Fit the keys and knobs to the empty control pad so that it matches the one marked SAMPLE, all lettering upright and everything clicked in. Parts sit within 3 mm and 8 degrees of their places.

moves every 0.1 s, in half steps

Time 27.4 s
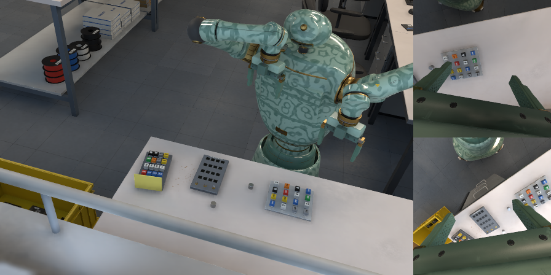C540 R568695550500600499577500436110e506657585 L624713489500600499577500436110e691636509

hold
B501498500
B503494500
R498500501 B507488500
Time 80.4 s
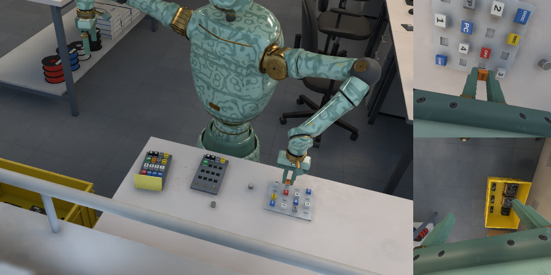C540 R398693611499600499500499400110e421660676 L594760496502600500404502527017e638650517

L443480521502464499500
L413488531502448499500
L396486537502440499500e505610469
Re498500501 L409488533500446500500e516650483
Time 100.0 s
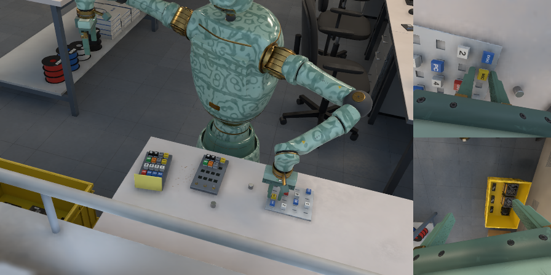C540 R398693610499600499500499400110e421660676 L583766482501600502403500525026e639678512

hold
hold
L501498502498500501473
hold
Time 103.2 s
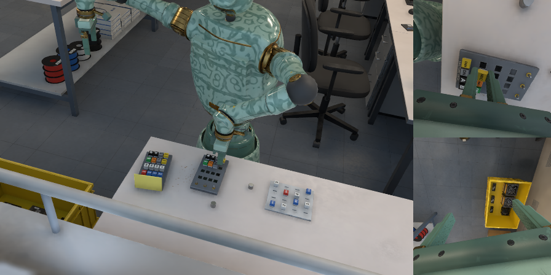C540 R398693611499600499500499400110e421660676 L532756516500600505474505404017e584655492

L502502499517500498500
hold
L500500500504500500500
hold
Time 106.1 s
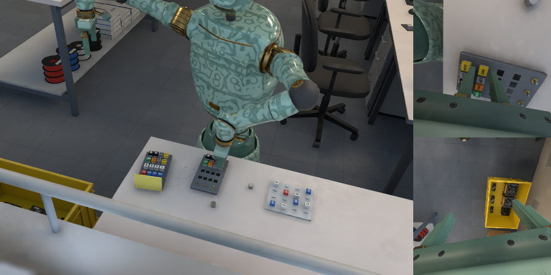C540 R398693610499600499500499400110e421660676 L533760516501599512473512405027e586659491

L559482476498536501500
L587486464496554502500
L605486456496566500500e627516528
Re500502500 L614486451494572501500e642532540
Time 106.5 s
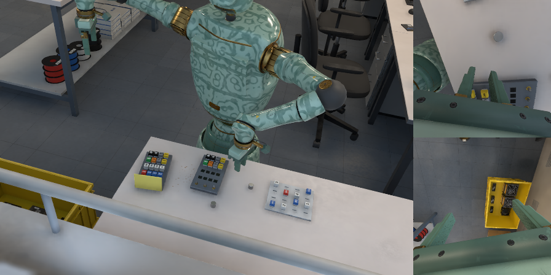C540 R398693610499600499500499400110e421660676 L554756507505600508435509425027e607660495

L613490450494572501500e644548559
L610496451493570499500e641576572
L605500451491572500500
L602506449492572502500e612644617
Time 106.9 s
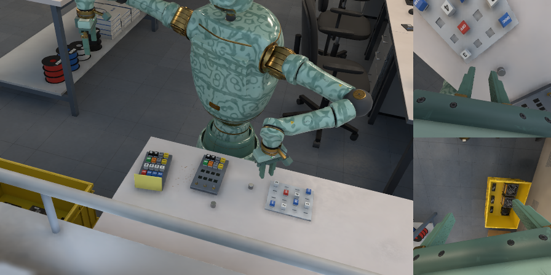C540 R398693610499600499500499400110e421660676 L578755496506600500406506467027e638677511

L604512448491572500500e580638624
L604516448490568498500e550604613
L596514451490564498500
L577512463492550497500
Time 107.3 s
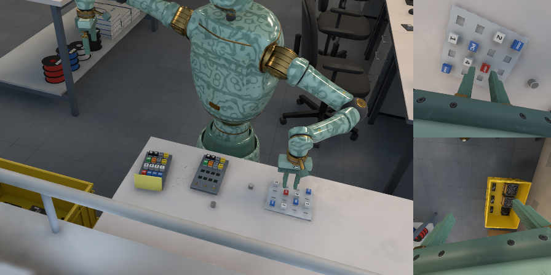C540 R398693611499600499500499400110e421660676 L599758487505600493401506514027e650701535

L557510475495532498500
L529504486496516497500
L511500495
hold
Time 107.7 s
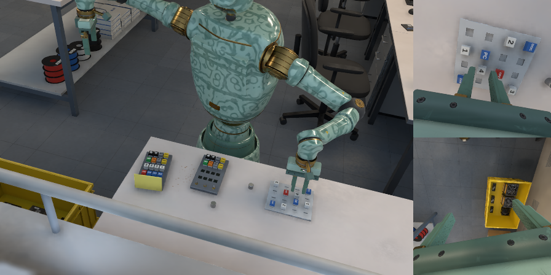C540 R398693611499600499500499400110e421660676 L605759485505599491403507525027e651706541

hold
L504514503
L506526504
L504530503
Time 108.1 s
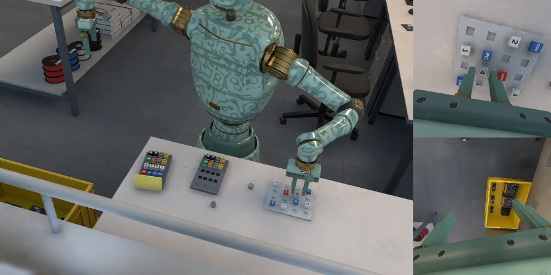C540 R398693610499600499500499400110e421660676 L606762485506599491403508524027e651707542

L501526502498500501500
L500520500
L502512499
hold
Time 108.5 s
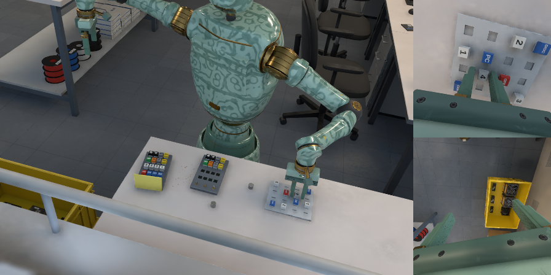C540 R398693610499600499500499400110e421660676 L606766485505599491403508524027e650709543

hold
L498500501500500500473
hold
hold
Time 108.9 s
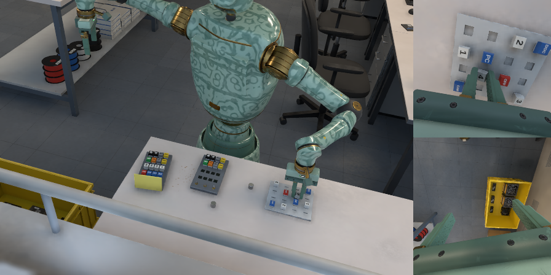C540 R398693611499600499500499400110e421660676 L606766485506599491403508524018e650709543

hold
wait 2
L501490502
L501478502
L501464502
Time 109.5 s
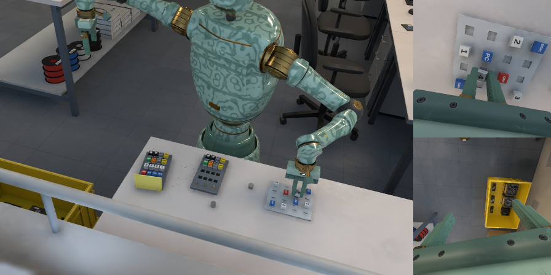C540 R398693611499600499500499400110e421660676 L606763485505599490403507524018e651708543

L496458502502496499500
L472468511503484501500
L442482522503470501500
L413486531504454500500
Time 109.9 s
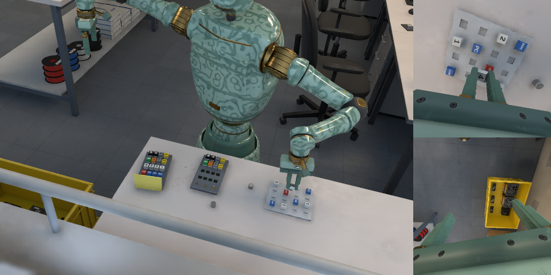C540 R398693611499600499500499400110e421660676 L597757488506599492401507508018e651702537

L396486537507444501500
L400488537505446502500
L413488531505450502500
L418488528504452503500e405362399
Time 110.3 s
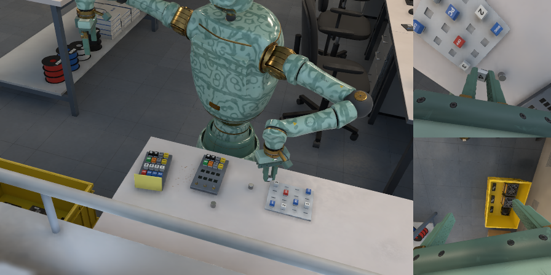C540 R398693610499600499500499400110e421660676 L575755494507600496404506471018e640680513

L407490529503448501500e368368406
L392496534504442503500e349402422
L381498535504440503500e345436442
L378500537504440505500e354460460
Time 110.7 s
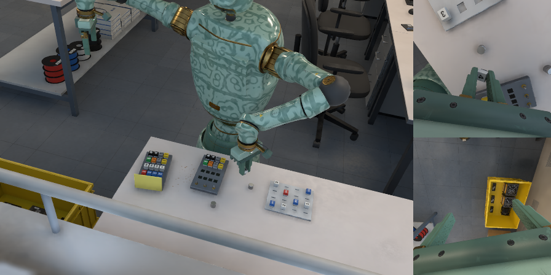C540 R398693610499600499500499400110e421660676 L551754501507600501424505435018e609657496

L376504538504440505500e367484473
L375506536503438505500e374496483
L383508534502442504500e383498497
L395506531502450504500e407510501
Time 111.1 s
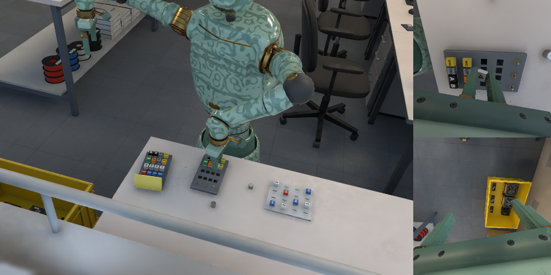C540 R398693610499600499500499400110e421660676 L525756509503600505459506409018e580654493

L420504523502462504500e442522499
L449504514500474504500
L474504506
L489498501501496502500
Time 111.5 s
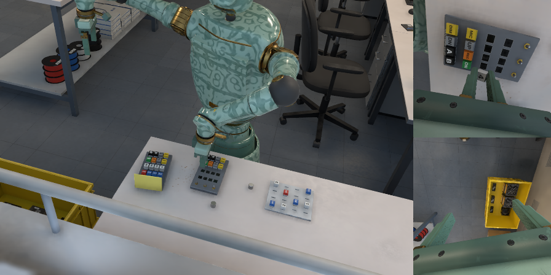C540 R398693610499600499500499400110e421660676 L516757512501600506473506404018e570657493

hold
hold
L502500499507500492500
L502500499515500486500
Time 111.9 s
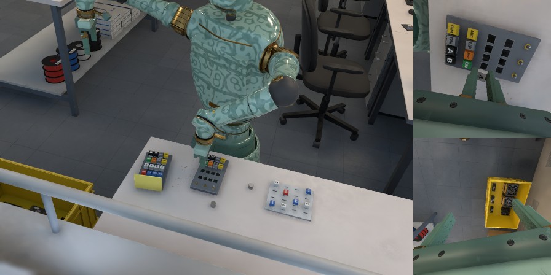C540 R398693611499600499500499400110e421660676 L516756511504599510474511404018e570658493

L500500500519500484500
L500500500517498485500
L503500501509500491500
hold
